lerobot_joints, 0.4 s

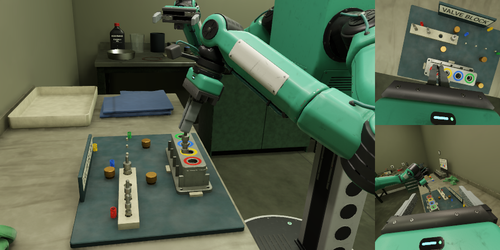R joints 45 49 -27 130 -86 45 -10, 496 -92 362, 32 94 -13, 95 -32 1, 110. L joints 54 57 -46 129 -117 103 62, 513 287 163, 35 4 -94, 9 -100 -1, 6. Torso joints 610. Camera 624 942 424, -16 -92 -36, -99 16 3
{"right_j1.pos": 45.2, "right_j2.pos": 48.7, "right_j3.pos": -27.1, "right_j4.pos": 130.4, "right_j5.pos": -85.9, "right_j6.pos": 44.8, "right_j7.pos": -10.2, "right_grip.pos": 100, "left_j1.pos": 54.2, "left_j2.pos": 57.1, "left_j3.pos": -45.9, "left_j4.pos": 128.9, "left_j5.pos": -116.7, "left_j6.pos": 103.0, "left_j7.pos": 62.2, "left_grip.pos": 5, "t1.pos": 609.9}

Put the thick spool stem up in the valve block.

{"right_j1.pos": 45.2, "right_j2.pos": 48.7, "right_j3.pos": -27.1, "right_j4.pos": 130.3, "right_j5.pos": -85.9, "right_j6.pos": 44.9, "right_j7.pos": -10.2, "right_grip.pos": 100, "left_j1.pos": 52.0, "left_j2.pos": 58.7, "left_j3.pos": -45.9, "left_j4.pos": 131.9, "left_j5.pos": -116.7, "left_j6.pos": 102.3, "left_j7.pos": 64.1, "left_grip.pos": 0, "t1.pos": 609.5}
